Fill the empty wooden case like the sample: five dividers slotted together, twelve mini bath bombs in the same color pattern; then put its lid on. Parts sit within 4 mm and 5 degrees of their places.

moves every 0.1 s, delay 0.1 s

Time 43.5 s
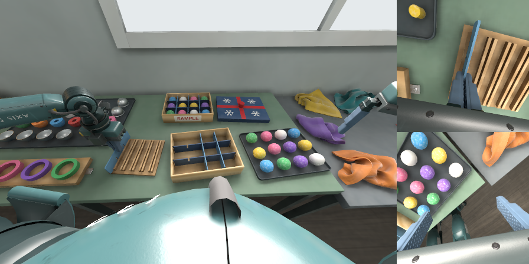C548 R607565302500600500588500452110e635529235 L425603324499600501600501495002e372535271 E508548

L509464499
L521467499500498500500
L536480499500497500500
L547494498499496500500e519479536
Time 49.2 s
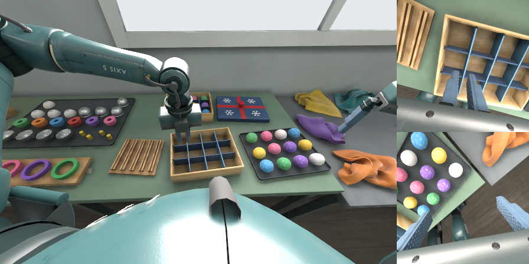C548 R607565302499600500588501452110e634529235 L485584322501600501599499515015e412514311 E508548

L441476507e448499466
L439480507499499501500
L438481508499498501500
L438482508
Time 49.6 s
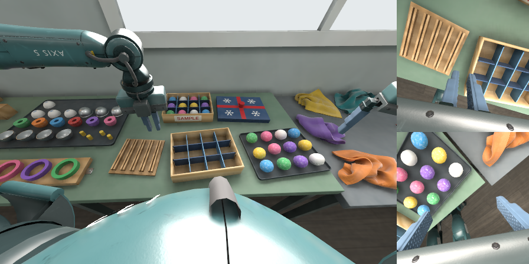C548 R607565302499600500588500452110e635529235 L456573325501600500599499517015e390516295 E508548

L437482508500499500500
L437482508500498501500e470514461
L439482508
L443483508500499501500
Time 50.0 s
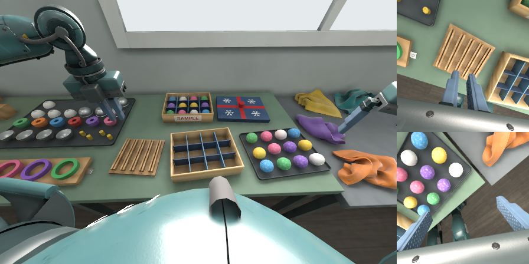C548 R607565302500600500588500452110e635529235 L433566328501600500598499519015e377523279 E508548

L454487506
L467491504500499501500
L484496503
L495499502
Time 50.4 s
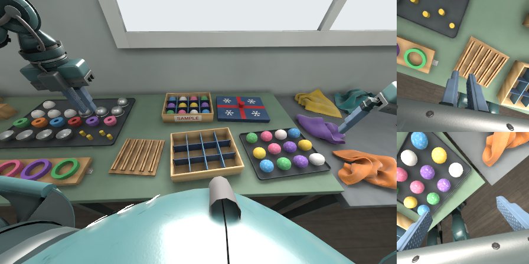C548 R607565302500600500588500452110e635529235 L419562329501600500598499520015e373527273 E508548

hold
L500500500
hold
R498501501500500499500
R494505502500502499500 L500500500
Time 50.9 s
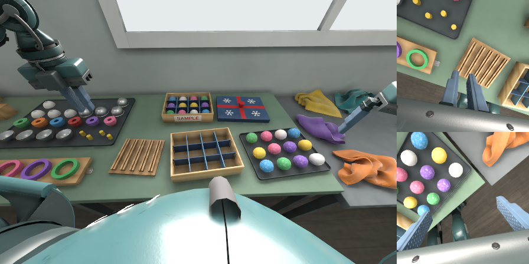C548 R606565302500600500588500452110e635529235 L419562330500600500598500520015e373527273 E508548

R488509503500504498500
R482513504500506498500e499504512
R476517505500508499500e498507517
R472520504500508500500e498508517
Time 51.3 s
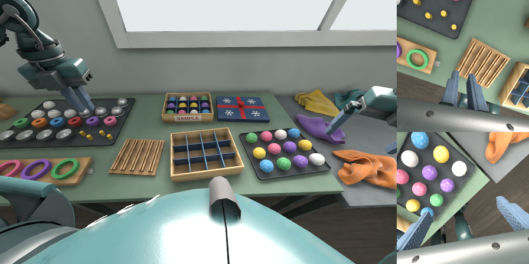C548 R598571304502600500583498444110e634530240 L419562330500600500598500520015e373527273 E508548

R471520503500508500500e498510517
R472519501500508501500e498511515
R476516500501507502500e498510511
R482512500501505502500e499508507
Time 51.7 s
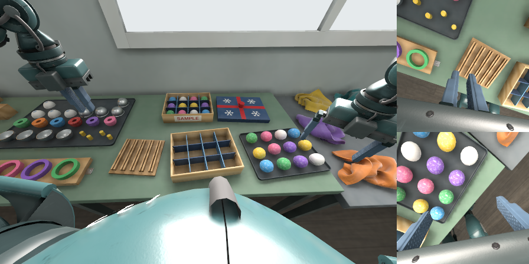C548 R588578304501600500577499436110e633535246 L419562329500600500598500520015e373527273 E508548

R489507499e499506505
R495503499
hold
hold
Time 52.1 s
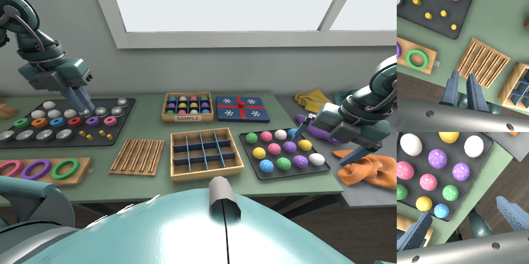C548 R585580304500600500575500434110e633536248 L419562330500600500598500520015e373527273 E508548

hold
R500500500500501500500 B499502502
B497509507
R500499500500500500500 B494517514
B492524520
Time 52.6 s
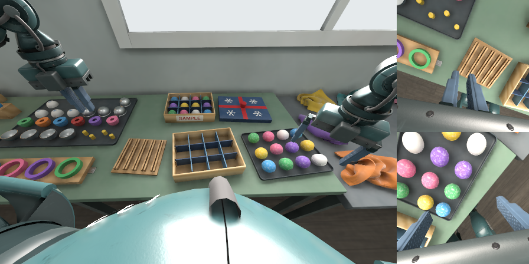C548 R585580304500600500575500434110e632536248 L418562329500600500598500520015e373527273 E508548

B491527523
R499500500 B492525521
B493519517
B496511510
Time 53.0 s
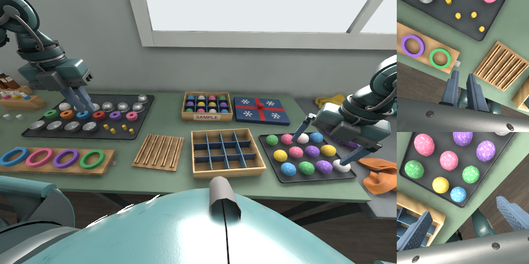C548 R585580304500600500575500434110e634536247 L419562330500600500598500520015e374527274 E508548

hold
hold
hold
hold
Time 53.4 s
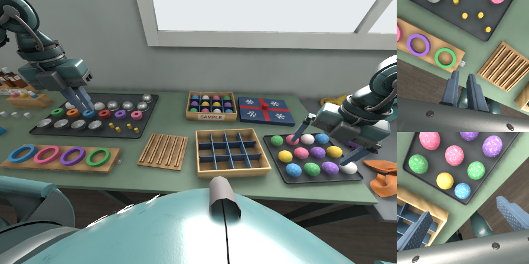C548 R585580304500600500575500434110e633536248 L418562329500600500598500520015e373527273 E508548

hold
hold
hold
E492500
E468500
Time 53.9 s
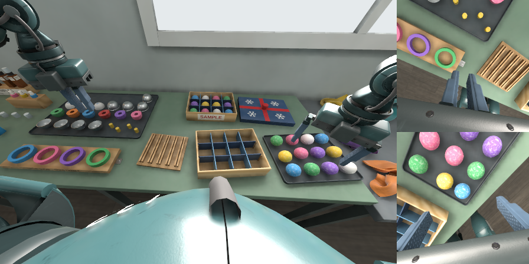C548 R584580305500600500576500435110e633536250 L417562328500600500598500522015e373527271 E507548

E435500
E405500
E388500
E390500
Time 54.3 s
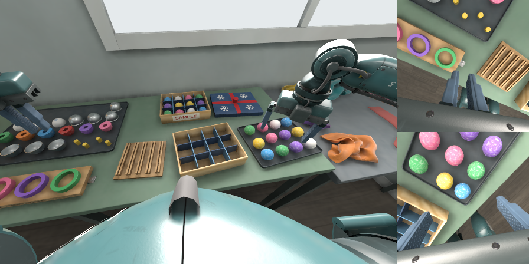C548 R556580328500600500593500462110e620536291 L391562297500600500586500551015e367527228 E489548

E410500
E445500
hold
hold
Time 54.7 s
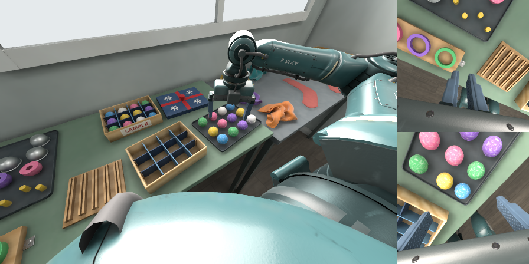C548 R524580340500600500600500492110e597536324 L376562261500600500566500575015e374527188 E471548

hold
hold
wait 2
R500515500500500500460
R500529500500500500460
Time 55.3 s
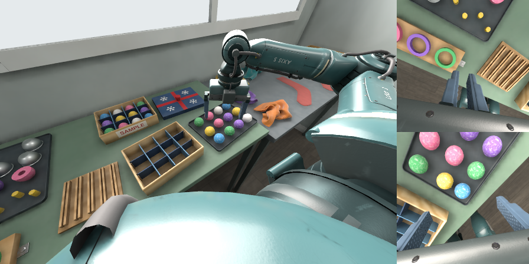C548 R523580340500600500600500493110e596537325 L376562259500600500566500575015e374527187 E471548

R501534500500500500460
R501528500500500500460
R500517499500500500461
hold
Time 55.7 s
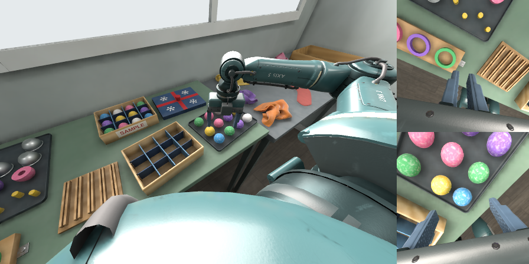C548 R523593340500600500600500493078e596540324 L376562259500600500566500575015e374527187 E471548

hold
hold
hold
hold
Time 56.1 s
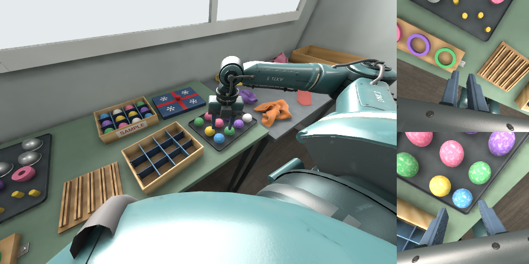C548 R523594340500600500600500493052e596540324 L376562259500600500566500575015e374527187 E471548

R500509498
R499518496
R498521494
R498519495
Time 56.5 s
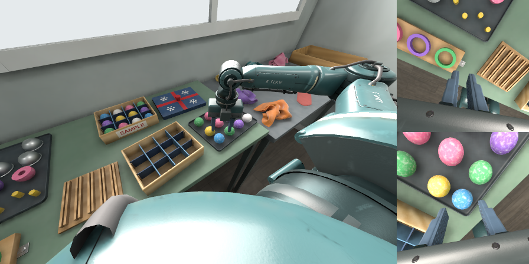C548 R523600339500600500600500493052e596542324 L376562259500600500566500575015e374527187 E471548

R499519497
R500520499
R501518500
R501514500500499500500
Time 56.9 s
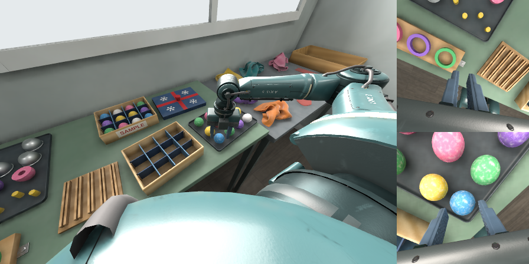C548 R522608338500600500600500493052e596544325 L376562259500600500566500575015e374527187 E471548

R500508500
hold
hold
R500500500500500500489
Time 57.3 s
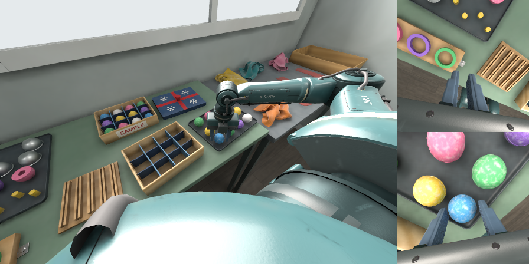C548 R522610338500600500600500494052e595545325 L376562259500600500566500575015e374527187 E471548

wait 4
R500500500500500500497
hold
hold
R500496500
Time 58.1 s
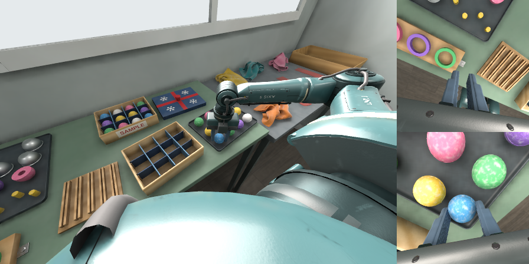C548 R522610338500600500600500494043e595545325 L376562259500600500566500575015e374527187 E471548

R500491500
R500481500
R498472500
R488466498500494500500e490489508
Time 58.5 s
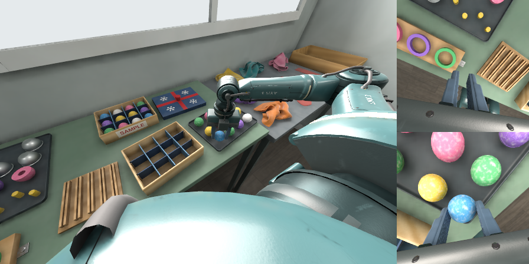C548 R522602338500600500600500494043e596543325 L376562259500600500566500575015e374527187 E471548

R476466494500487500500
R462477491500479500500
R452492489500473500500
R446500488500470500500
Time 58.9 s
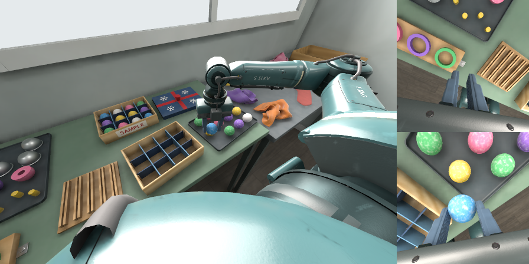C548 R508592335500600500598500522043e582540333 L376562259500600500566500575015e374527187 E471548

R446501487499470500500
R446500487499470500500
R447500487500470501500e445498511
R447500487500470501500
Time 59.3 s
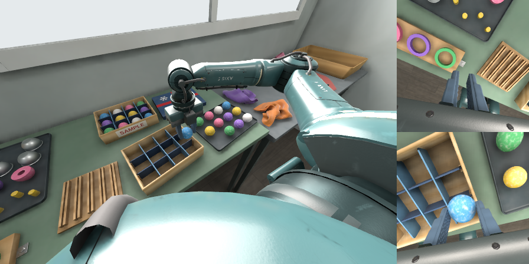C548 R485593329500600500578500563043e558541341 L376562259500600500566500575015e374527187 E471548

R448500488500471501500
R447500487500470500500
R447500487500470500500
R447500487500470501500
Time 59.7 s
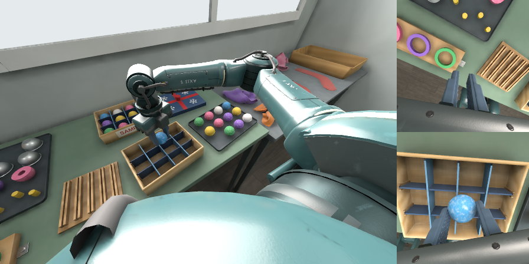C548 R459593323501600500538500592043e535541340 L376562259500600500566500575015e374527187 E471548

R449500488500471501500
R458500491500476501500
R469500493500482501500
R484500496500491501500
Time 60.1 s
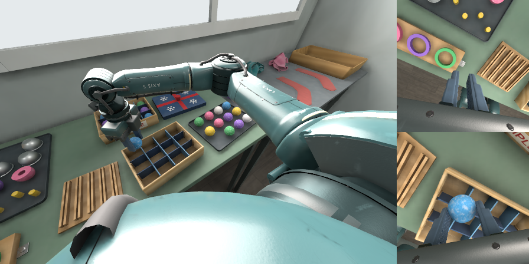C548 R444593320500600500509500600043e517540335 L376562259500600500566500575015e374527187 E471548

R495499499
R500499501500500500500
R500500501
hold
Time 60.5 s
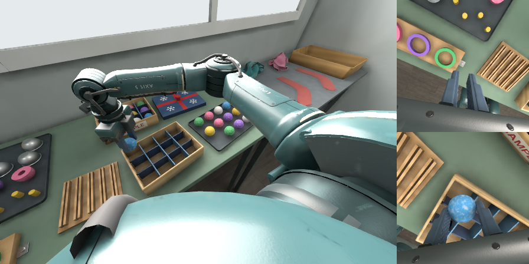C548 R443593319500600500507500600043e516540334 L376562259500600500566500575015e374527187 E471548

R500501499
R501505497500501500500
R500510495500502500500
R500515496
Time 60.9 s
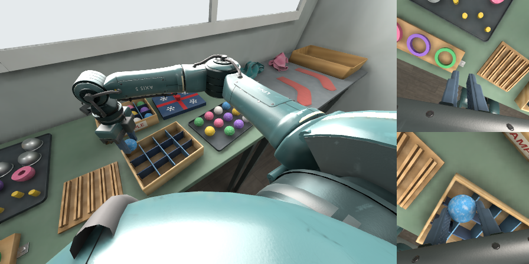C548 R443595318500600500508500600043e515541334 L376562259500600500566500575015e374527187 E471548

R500518499
R500518500
R500515500
R500508500
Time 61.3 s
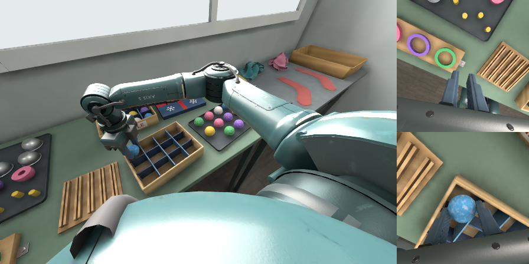C548 R443602318500600500508500600043e515545334 L376562259500600500566500575015e374527187 E471548

hold
hold
R500500500500500500504
hold
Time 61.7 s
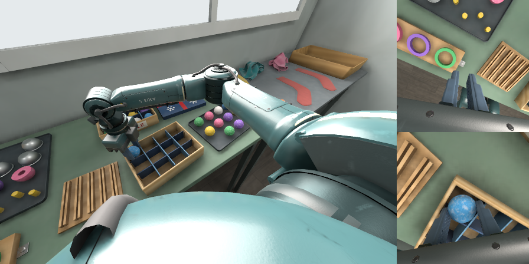C548 R443603318500600500508500600047e515545334 L376562259500600500566500575015e374527187 E471548

hold
hold
hold
hold
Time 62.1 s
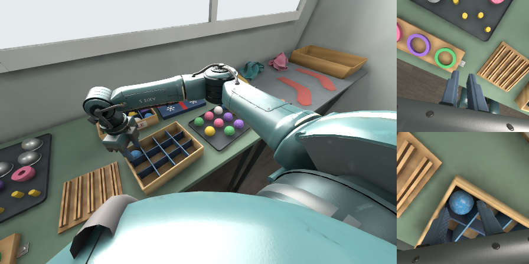C548 R443603318500600500508500600047e515545334 L376562259500600500566500575015e374527187 E471548

hold
hold
hold
R500495500
R500488500
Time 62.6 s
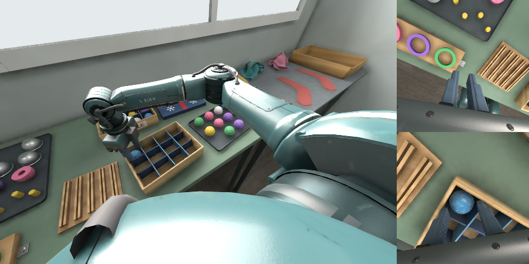C548 R443602318500600500508500600047e515545334 L376562259500600500566500575015e374527187 E471548

R500480500
R504478502500502500504
R523486514500511500500
R544496527500521500500
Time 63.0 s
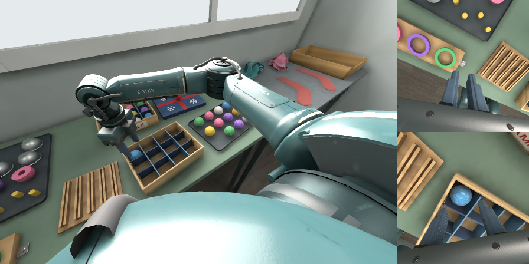C548 R449595322500600500519500598051e520541336 L376562259500600500566500575015e374527187 E471548

R557502534500527500500
R560503535500528500500
R561502536500529500500
R560502536500529499500
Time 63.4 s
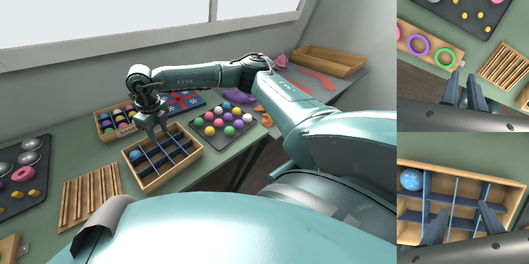C548 R475595337499600500558500582051e546542341 L376562259500600500566500575015e374527187 E471548

R560502536500529499500
R560502535500528499500
R561502535500528499500
R561502535500529500500e551497484
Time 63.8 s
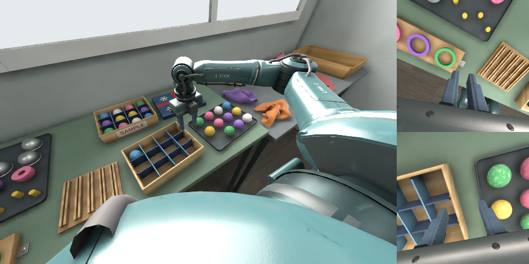C548 R497596350500600500584500555051e571542338 L376562259500600500566500575015e374527187 E471548

R560502535500529500500e546496482
R560502535501528499500e541495481
R560503535501528499500
R556502533500527499500
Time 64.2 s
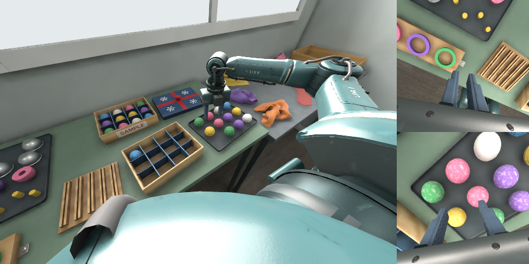C548 R523597365500600500599500515051e589541330 L376562259500600500566500575015e374527187 E471548

R545501526500521500500
R530500518500514500500
R515500509500507499500
hold
